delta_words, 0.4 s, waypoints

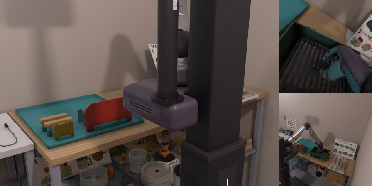R 147 420 1473, -2 98 -20, -48 17 86, 26, tips 15 27 124, 23 67 125, 6 68 125, -10 40 65, -21 38 58. Base. Camera 520, 0 29 96, 100 1 0

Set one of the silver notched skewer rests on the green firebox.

R up 33 tipaway 0t500500501i500500500m500501500r500501500l500501501 B500500500
